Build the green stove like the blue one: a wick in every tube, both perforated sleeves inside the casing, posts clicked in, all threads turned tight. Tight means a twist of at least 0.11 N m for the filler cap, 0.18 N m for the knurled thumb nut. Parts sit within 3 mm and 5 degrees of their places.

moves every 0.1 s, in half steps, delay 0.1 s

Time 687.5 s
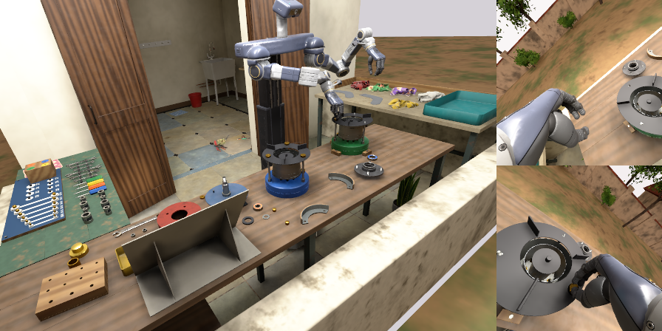C527 R620635653500600500544500410007t516538624i524558626m507562628r490541566l479539560e569567612 L681584682500600500453500588022t515472624i524435625m506435625r490459565l478461559e654587758

R498498501500496500500t499497500i500502500m500499498
R498498499500460500500t499489500i500510500m500509499
R498498499501416498500t500487500i500513500m500512500e453466444
R496498499501394498500m500509500
R494498498500390500500e423464432
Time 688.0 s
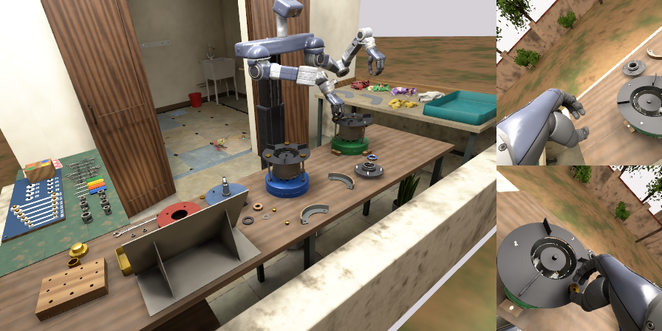C527 R620635653500600500576500435028t515526625i524568626m506568626r490541566l479539560e561562602 L681585682500600500453500588022t515472624i524435625m506435625r490459565l478461559e654587758

R494498500500390500500e421460440
R495500503500394500500e435452458
R497498503502416499500
R499496502502442499500e481454495
R498498499502454499500e499442510
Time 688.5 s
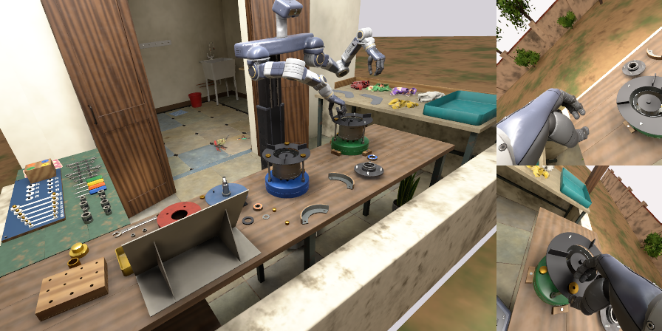C527 R620635653499600500598501518033t515523625i524571626m506570626r490541566l479539560e547550593 L681584682500600500453500588022t515472624i524435625m506435625r490459565l478461559e654587758

R498500499502458501500
R498498499500460500500
R498498499499458498500
R498500499501456498500e473570470
R496500501502454501500e468606467
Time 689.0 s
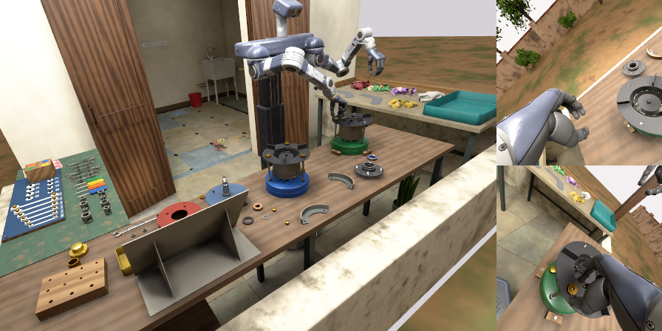C527 R620635652500600499584500555033t515523625i524571626m506570626r490541566l479539560e545549592 L681584682500600500453500588022t515472624i524435625m506435625r490459565l478461559e654587758

R496498501500452500500e478610482
R498498501498452499500e492598498
R498500501500438500500e507604514
R498500501500416500500
R496504501501424498500
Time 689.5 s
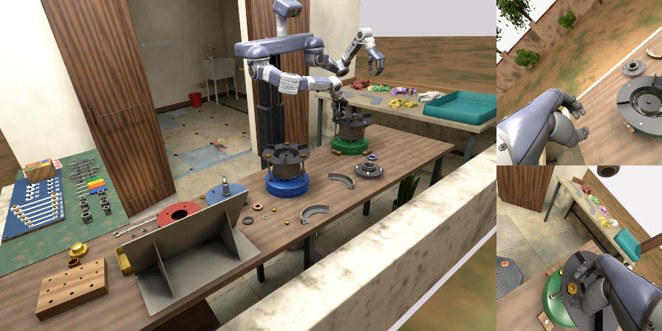C527 R620635652499600500546500589033t515523625i524571626m506570626r490541566l479539560e545575593 L681584682500600500453500588022t515472624i524435625m506435625r490459565l478461559e654587758

R498510501501460498500
R496518501
R494520498
R496514499
R498506501
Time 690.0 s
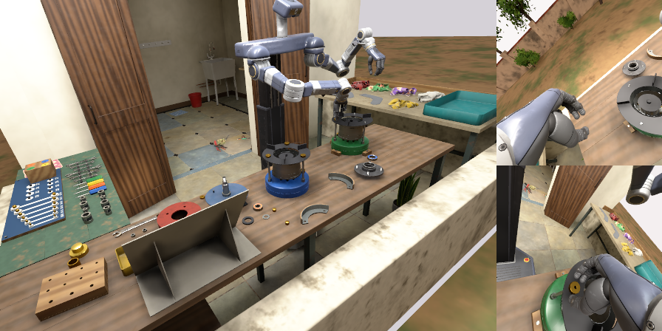C527 R620639652500600501521499598033t515523625i524571626m506570626r490541566l479539560e548579595 L681584682500600500453500588022t515472624i524435625m506435625r490459565l478461559e654587758

hold
hold
R494500498
R492500498
hold
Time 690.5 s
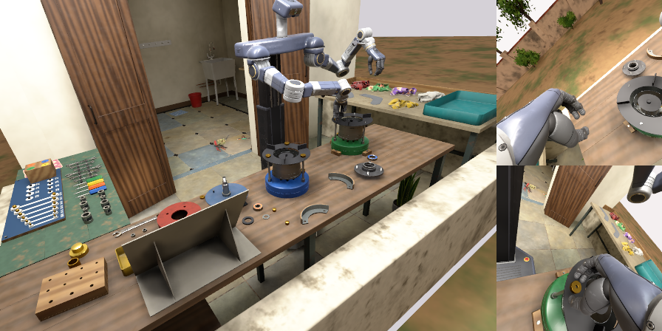C527 R620639652500600500521500598033t515523625i524571626m506570626r490541566l479539560e547579595 L681584682500600500453500588022t515472624i524435625m506435625r490459565l478461559e654587758

hold
hold
Rt500506500i500495500m500495500
Rt500507500i500494500m500494500
Ri500494500m500494500
Rt500506500i500494500m500494500
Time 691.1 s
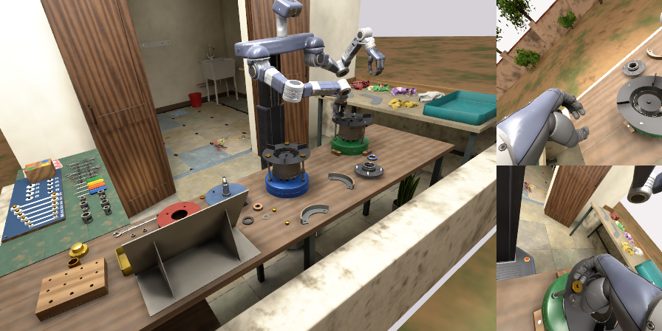C527 R619639652500600500521500598023t515528625i524566626m506566626r490541566l479539560e547579595 L681584682500600500453500588022t515472624i524435625m506435625r490459565l478461559e654587758

Rt500505500i500494500m500499500
Rt501506498i500496499m500497498
Rt502518494i499492497m499491496r500500498l500500498
Rt503528489i498487495m499486494r500500497
Rt503531487i497485494m499485493r500500497l501500497
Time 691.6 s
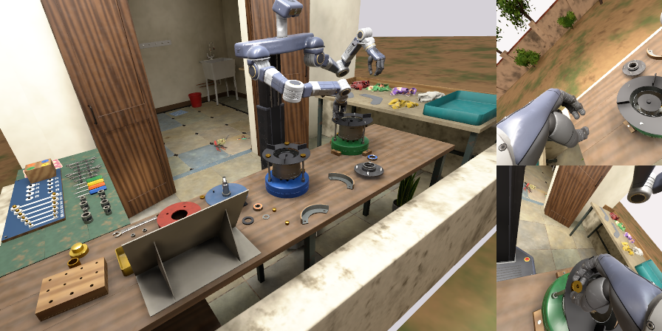C527 R620639652500600500521500598017t515531624i524563626m506563625r490541564l479539558e547579595 L681584682500600500453500588022t515472624i524435625m506435625r490459565l478461559e654587758

Ri497484494m500485493r500500497
Rr500500497l501501497
Rr500500497
Rr500500497l500500498
R496500501500506500500r500501497l500500498
R496500501500538500500
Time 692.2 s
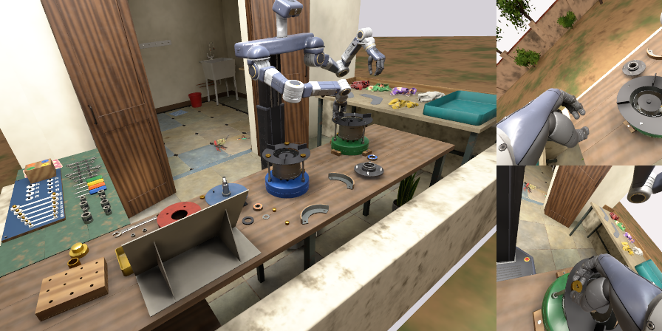C527 R620639652500600500522500598016t515531624i524562625m507563625r490541559l479540554e547579595 L681584682500600500453500588022t515472624i524435625m506435625r490459565l478461559e654587758

R498500501498572499500r500501498l500501498e458472470
R498500501501564498500
R498500499502532499500
Rt507530488i497488496m498482493r499501499l500501499
hold
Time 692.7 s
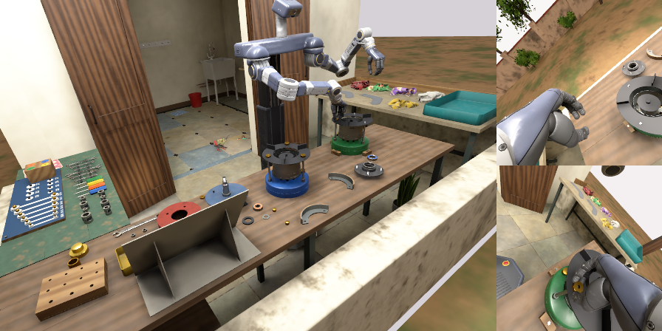C527 R619639653500600501558499581015t511532624i524559625m508564625r490542557l479541552e541575591 L680584682500600500453500588022t515472624i524435625m506435625r490459565l478461559e654587758

Rt509530487r499501499
R501500498498516499500e499482496
R501500496498542499500
R501502496498558499500
R499502496498562499500e495478495
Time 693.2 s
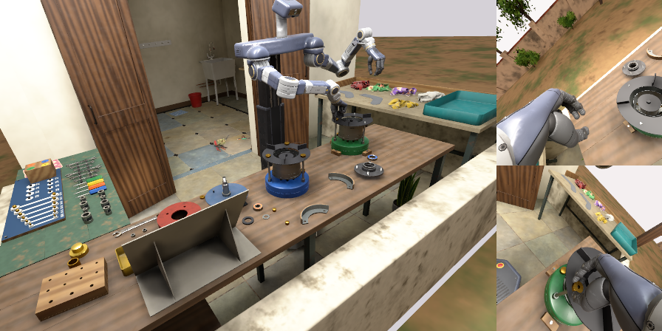C527 R619639653500600500573500568015t513532624i524560625m508564626r489543556l478542551e540569589 L680584682500600500453500588022t515472624i524435625m506435625r490459565l478461559e654587758

R499502496499564502500t509530487m497482492e491532502
R499502496500558500500e486566507
R500500494498534499500
R500500492498514499500
hold
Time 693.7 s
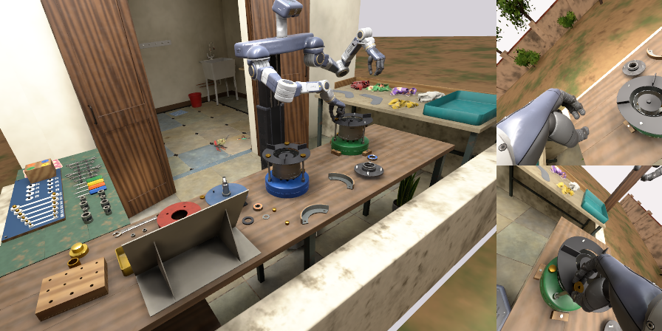C527 R619639653500600501595500533014t513532624i524559625m504564626r489543556l478542551e538577590 L681584682500600500453500588022t515472624i524435625m506435625r490459565l478461559e654587758

hold
R501502496498540501500e498572522
R501500496499580502500e507612543
R500500494500568500500
R500500494498530499500
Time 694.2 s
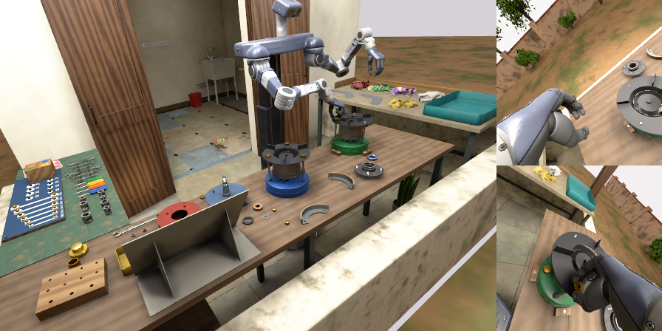C527 R619639653500600501600500499014t510533624i524559625m504564625r489543556l478542551e539592596 L680584682500600500453500588022t515472624i524435625m506435625r490459565l478461559e654587758

Rt514530487i497489495m501482492
R498500491498504499500
hold
hold
Rt513526490i497490496m500484493
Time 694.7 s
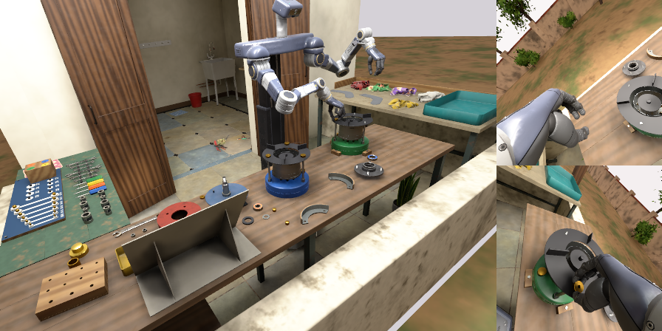C527 R619639653501600501600499493015t510532624i524559625m505564626r489543556l478542551e539592596 L681584682500600500453500588022t515472624i524435625m506435625r490459565l478461559e654587758

Rt506511497i499496499m500493498
Rt500499500i500501500m500501500
Rt500498500i500502500m500502500
Rt500498500i500503500m500503500
Rt501497500i499503500m500504500
Rt503492500i499507500m500508500r500500503l500499503
Rt504493500i499508500m501509500r500499504
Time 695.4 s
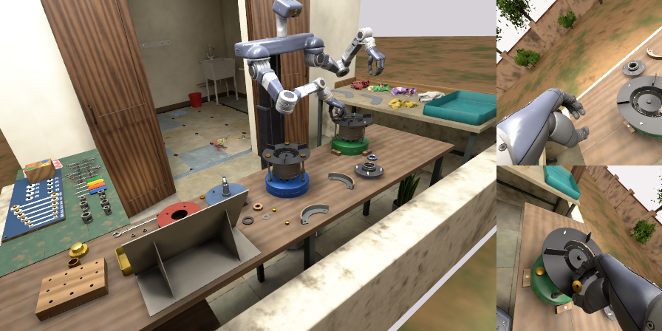C527 R619639652500600500600500492023t510528624i525565625m505568625r489543556l478542551e539592596 L681584682500600500453500588022t515472624i524435625m506435625r490459565l478461559e654587758

Rt503496500i499507500m501507500r501497504l501498506
Rt502499500i500502500m501504500r500499505
Rr500499505l500500503
R498498501500494500500i500499500r500500504l500500502
R498496501500488500500m500499500
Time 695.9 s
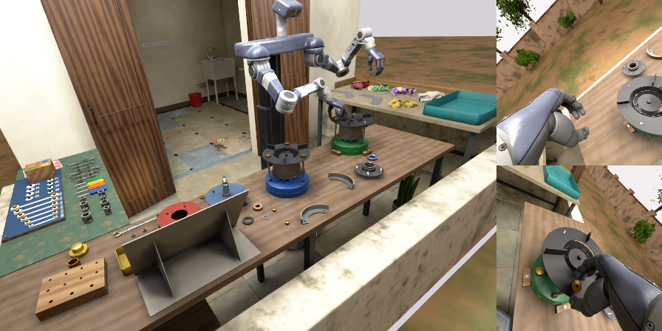C527 R619639652500600500600500492037t514522624i524571625m506576625r490540564l478540558e539592596 L681584682500600500453500588022t515472624i524435625m506435625r490459565l478461559e654587758

R498498499500486500500m500497500
R498498499500486500500m500495500r500500501l501500501
R496500501500490500500
Rt501501500
hold
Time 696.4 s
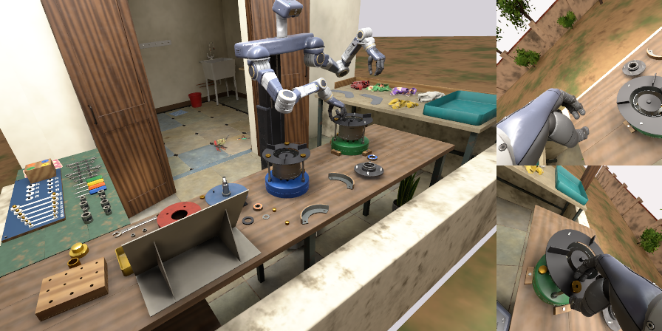C527 R619639652500600500600500503034t514522624i524571625m506571625r490540566l479539559e538591595 L681584682500600500453500588022t515472624i524435625m506435625r490459565l478461559e654587758

R498500501
hold
hold
R500500500
R502500501
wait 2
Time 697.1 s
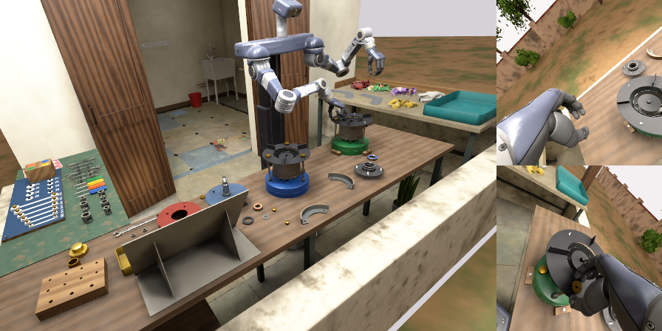C527 R620639652500600500600500503033t515523624i524570625m506571625r490540566l479539559e538591595 L681584682500600500453500588022t515472624i524435625m506435625r490459565l478461559e654587758

hold
Rt500503500i500496500m500496500
hold
Ri500496500m500495500
Rt500503500i500496500m500495500
Ri500496500m500495500
Rt500503500i500495500m500495500
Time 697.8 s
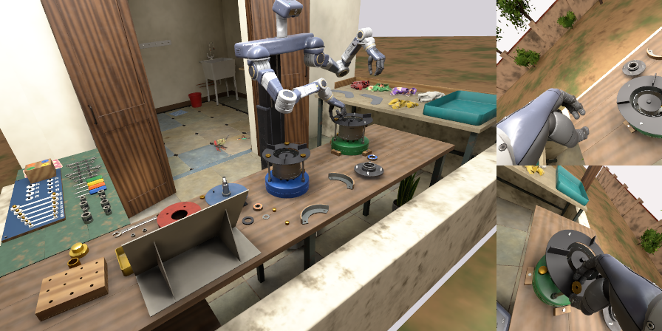C527 R620639652500600500600500503024t515526624i524565625m506564625r490540566l479539559e538591595 L681584682500600500453500588022t515472624i524435625m506435625r490459565l478461559e654587758

Rt500498500i500495500m500495500
Ri500495500m499500500
Rt500505499i499498499m500498499
Rt502518496i498493497m500493497r500500498l500500498
Rt503528491i498488495m499488494r500500497
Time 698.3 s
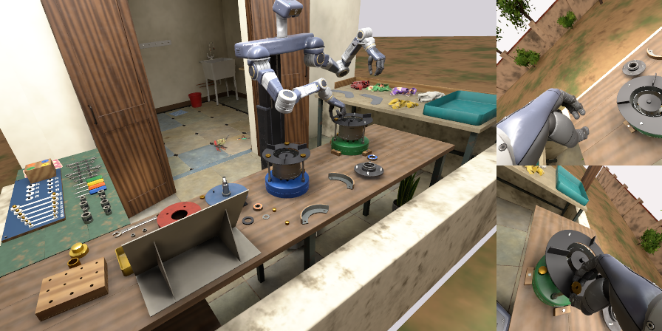C527 R620639652500600500600500503018t515528624i523561625m506560625r490540566l479539559e538591595 L681584682500600500453500588022t515472624i524435625m506435625r490459565l478461559e654587758

Rt504529489i498485494m499486493r500500497l500500497
Rt504529489i498484494m499485493r500500497
Ri497484494r500500497l501501498
Rr500500497l501501498
Rm500487494r500500497l500501498
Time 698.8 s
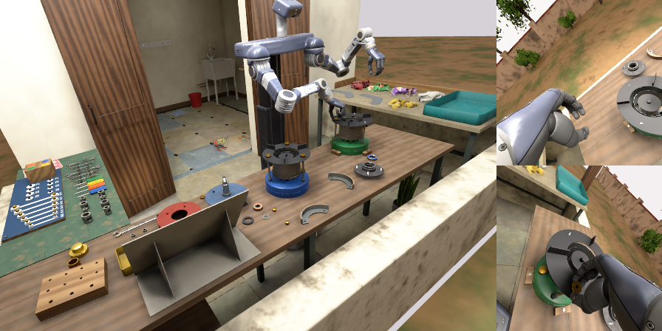C527 R620639652500600500600500503016t514529624i524560625m505559624r490540561l479540555e538591595 L681584682500600500453500588022t515472624i524435625m506435625r490459565l478461559e654587758

hold
R496500501500524500500r500501497l500500498
R498500501500568500500
R498500501500576500500m499486493l500501498e547530541
R496500501498542499500
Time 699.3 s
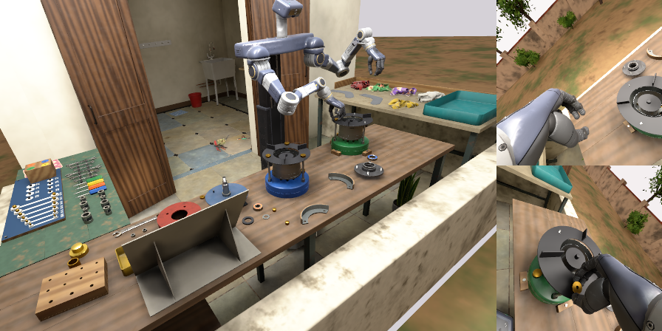C527 R620639653500600501595500468015t508530623i524559624m506561625r490541557l478541552e544596600 L681584682500600500453500588022t515472624i524435625m506435625r490459565l478461559e654587758

R496500499498512499500t513529489i498488495m499483492r499501499l500501499
hold
Rt515529489r500502499
hold
R496500501500508500500t515529488
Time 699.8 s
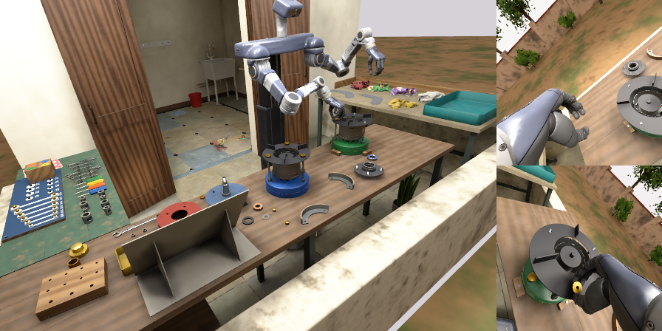C527 R620639652500600500593499464015t508530623i525558624m507561625r490543556l478542551e545596601 L681584682500600500453500588022t515472624i524435625m506435625r490459565l478461559e654587758

R498500501500542500500
R498500499502578501500t517529488m498482491e555522556
R499498504502594501500i496486494m499485492
R499500502499590502500
R498500501498558499500e538506545
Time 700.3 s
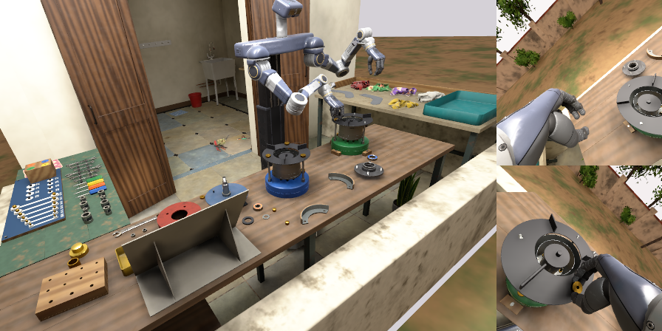C527 R620639652499600500554500416016t512529624i525559624m508561625r490543556l478542551e557601615 L681584683500600500453500588022t515472624i524435625m506435625r490459565l478461559e654587758

Rt514530488i496487495m497482491
hold
hold
Rt512523492i498489496m499486494
Rt504508498i500496499m500496498
Rt500499500i500501500m501501500
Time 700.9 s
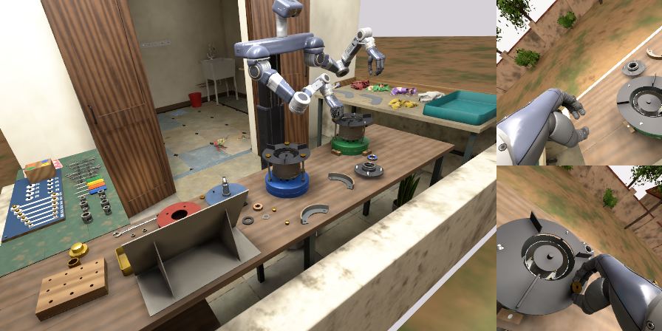C527 R620639652500600500546500411016t511529623i524560625m507561625r490543556l478542551e559600617 L681584682500600500453500588022t515472624i524435625m506435625r490459565l478461559e654587758

Rt500498500i500502500m500502500
Rt501497500i500503500m500503500
Rt501496500i500504500m500504500
Rt503491500i500510500m500511500r500498504l501498502
Rt504491501m500512500r500499504l500499503
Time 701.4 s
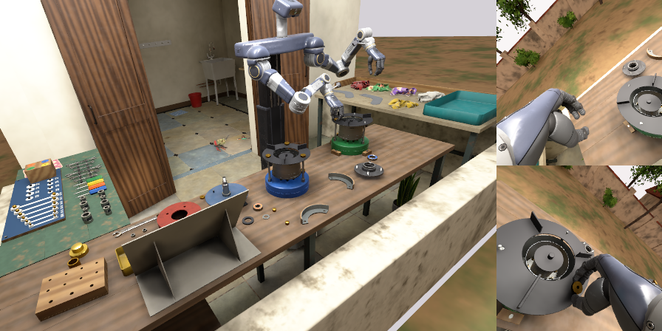C527 R620639653500600500546500411026t511525623i524565625m507566625r490543556l478542551e559600617 L681584682500600500453500588022t515472624i524435625m506435625r490459565l478461559e654587758

Rt505493501i500507500m499511500r500498507l500498505
Rt503498500l500499504
Rt502500500m499500500r500500503l500500502
Rt501502500r500500503l501499503
Rt500509500i499497500m500497500
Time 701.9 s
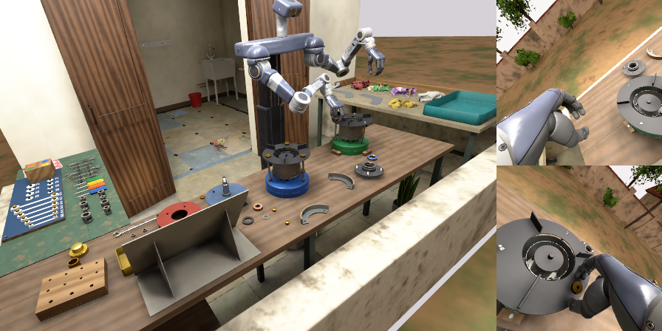C527 R620639653500600500546500411043t515518624i524573625m506577625r490541564l478540557e559600617 L681584682500600500453500588022t515472624i524435625m506435625r490459565l478461559e654587758

Rt501521496i499491499m500492498r500500499l501500500
Rt502531491i498486497m500487496r500500497l501500497
Rt499493501i500504501m500500501r500500501l500500501
Rt499486503l500500502
Rt499484503i501510502m500506503l500500502
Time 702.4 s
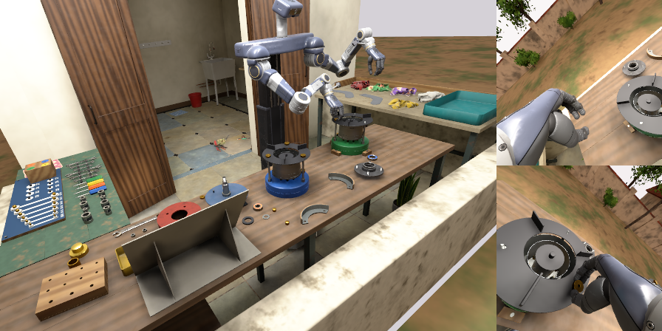C527 R620639653500600500546500411026t515528623i523568625m506570624r491540565l479539558e559600617 L681584683500600500453500588022t515472624i524435625m506435625r490459565l478461559e654587758

R497492497i501507501m500502501l500500501
R496480501t500494500i501502500
R498468501t500500499i500499499
R498464501t500503499i500498499
R487456494t500504500e507480489
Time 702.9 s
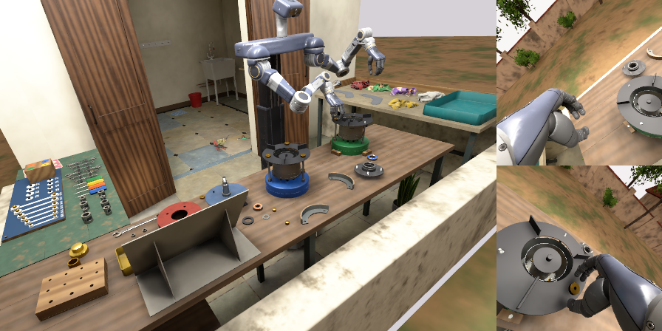C527 R620634652500600500546500411042t515517624i524574625m506573626r490540566l479539560e560599616 L681584682500600500453500588022t515472624i524435625m506435625r490459565l478461559e654587758

R472444482500498500500i500499500e504448462
R453436467e495416434
R438436454500498500500e478404426
R428438450499496502500e461410428
R426436451499496502500e449422435
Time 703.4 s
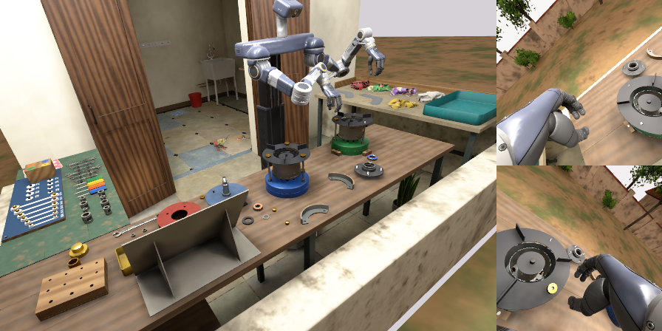C527 R610619644501600500547499412038t515520625i524573625m506573626r490540566l479539560e556579601 L681584682500600500453500588022t515472624i524435625m506435625r490459565l478461559e654587758

R428436452500496500500e441418443
R430438450e425404441
R427444449501496502500e408396449 Le500498500
R423450446501496502500e386398455
R418462443500496500500e365408470
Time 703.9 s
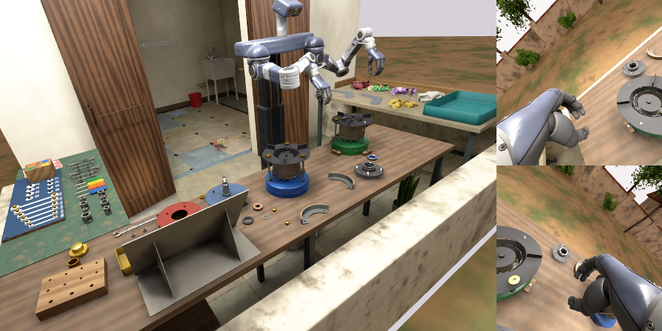C527 R591603631500600500551500414038t515520625i524573625m506573626r490540566l479539560e533554586 L681585682500600500453500588022t515472624i524435625m506435625r490459565l478461559e654587758

R414472442500496500500e349436483
R412482441499496502500e344480494
R415490440499496502500e335516504
R415498438500496500500e328538524
R413500438e324546548
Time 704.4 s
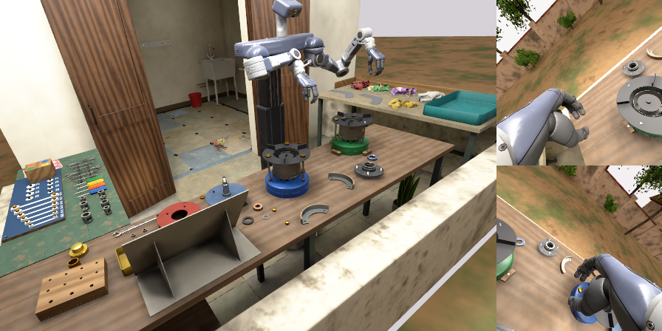C527 R568598614500600500554500416038t515520625i524573625m506573626r490540566l479539560e489550586 L681584682500600500453500588022t515472624i524435625m506435625r490459565l478461559e654587758

R411498437500498500500e333550575
R411496439500496500500e351572595
R413494439500496500500
R413490438
R415484438499496502500
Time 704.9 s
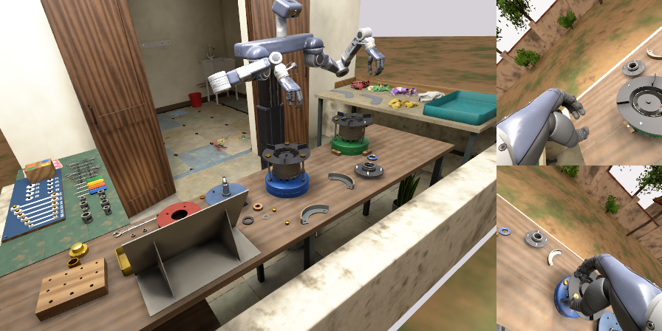C527 R545597597501600501557500418038t515520625i524573625m506573626r490540566l479539560e452567611 L680584682500600500453500588022t515472624i524435625m506435625r490459565l478461559e654587758

R417478440e443534590
R417474440498496499500e462522579
R416470442498496499500e478524558
R418468443499496502500e495544526
R420468443499496502500e513552499
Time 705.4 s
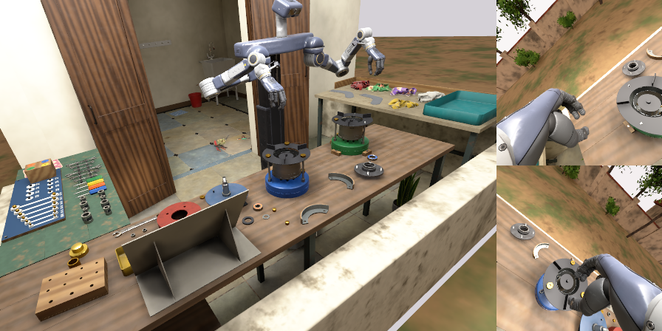C527 R523590581501600500559500420038t515520625i524573625m506573626r490540566l479539560e443577629 L680584682500600500453500588022t515472624i524435625m506435625r490459565l478461559e654587758

R430474450499496502500e509532496
R444478462e502504501
R464484478499498502500e498494501
R483492493e498496501
R496498501
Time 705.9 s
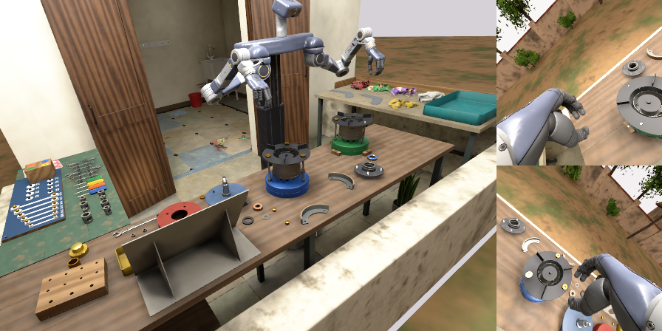C527 R508584570500600500562500421038t515520625i524573625m506573626r490540566l479539560e444580629 L680584682500600500453500588022t515472624i524435625m506435625r490459565l478461559e654587758

hold
hold
hold
hold
B500498500
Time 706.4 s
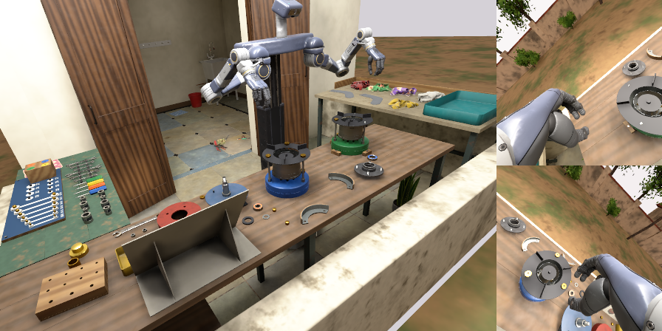C527 R508584570500600500562500421038t515520625i524573625m506573626r490540566l479539560e444580629 L680584682500600500453500588022t515472624i524435625m506435625r490459565l478461559e654587758

B499493500
B498485500
B496478500
B495471500
B495464500
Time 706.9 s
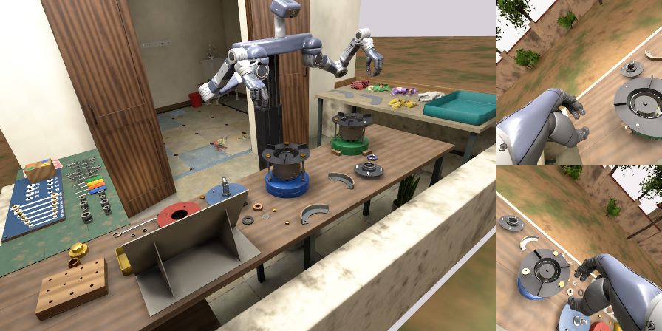C527 R502584567499600500562500421038t515520625i524573625m506573626r490540566l479539560e435580625 L675585679500600500453500588022t515472624i524435625m506435625r490459565l478461559e645587754

B494457500
B493452501
B492448501
B491443500
B491439500
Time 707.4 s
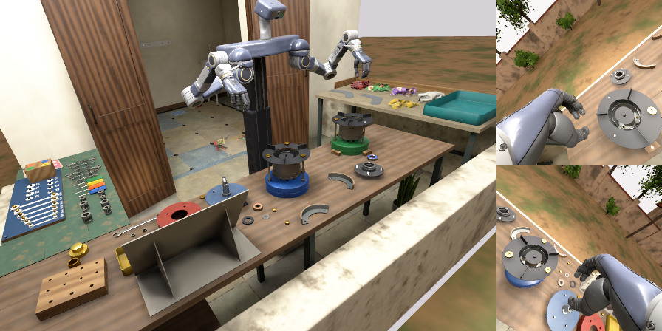C527 R479584556500600500562500421038t515520625i524573625m506573626r490540566l479539560e411580613 L651584669500600500453500588022t515472624i524435625m506435625r490459565l478461559e621587743

B490436501
B490434501
B490433500
B490432500
B489432500
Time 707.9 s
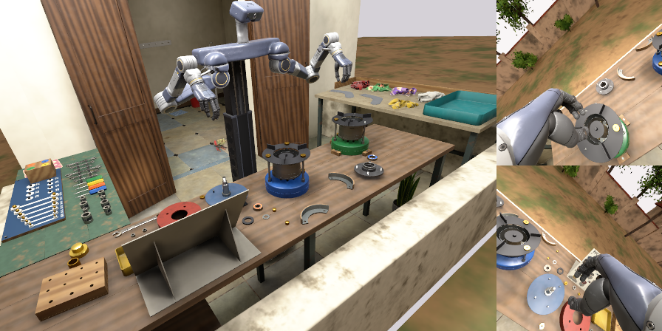C527 R446584541500600500562500421038t515520625i524573625m506573626r490540566l479539560e378580598 L618584654500600500453500588022t515472624i524435625m506435625r490459565l478461559e588587728

B490433501
B490435501
B490437500
B491440500
B492444500
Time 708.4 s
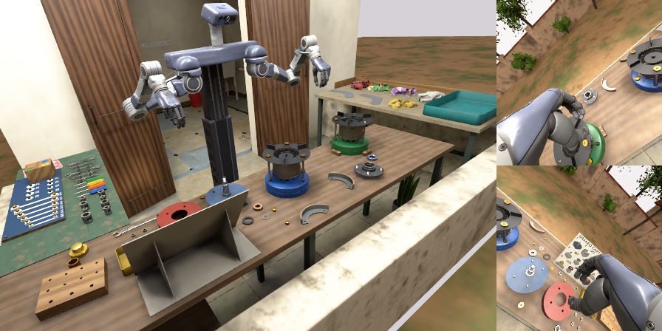C527 R413584526500600500562500422038t515520625i524573625m506573626r490540566l479539560e346580583 L585584638500600500453500588022t515472624i524435625m506435625r490459565l478461559e555587713

R501498502 B492449500
B493455500
B494460501
B495466501
B496473500
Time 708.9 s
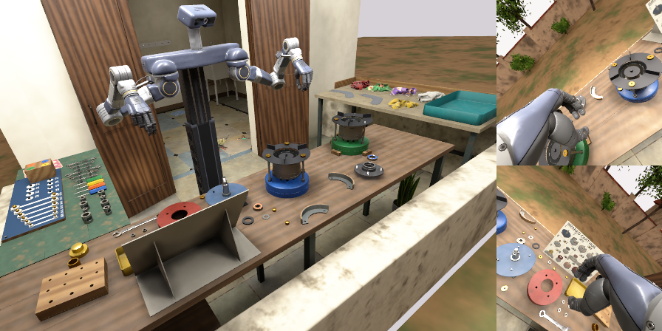C527 R390584514500600500562500422038t515520625i524573625m506573626r490540566l479539560e324580572 L561584628500600500453500588022t515472624i524435625m506435625r490459565l478461559e533587703

B497481500
B498488500
B499495500
hold
hold
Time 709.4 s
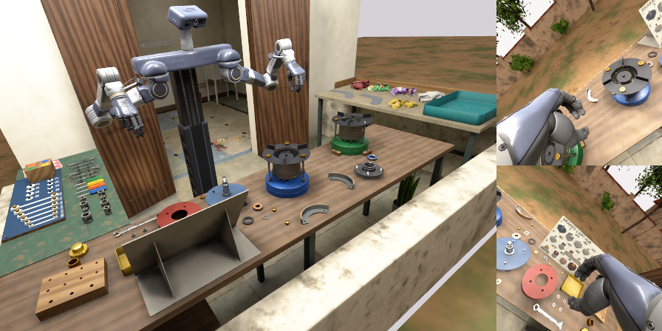C527 R383584511500600500562500422038t515520625i524573625m506573626r490540566l479539560e319580570 L554584624500600500453500588022t515472624i524435625m506435625r490459565l478461559e528587700

hold
hold
hold
hold
hold
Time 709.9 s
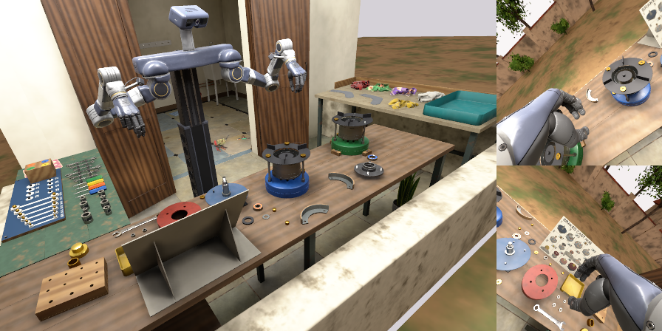C527 R383584511500600500562500422038t515520625i524573625m506573626r490540566l479539560e319580570 L555584625500600500453500588022t515472624i524435625m506435625r490459565l478461559e528587700

hold
L478516488500508500500t500503500i500496500m500496500
L453532473500516500500t500509500i500491500m500491500
L434544460500522500500
L424550453500526500500e493536481
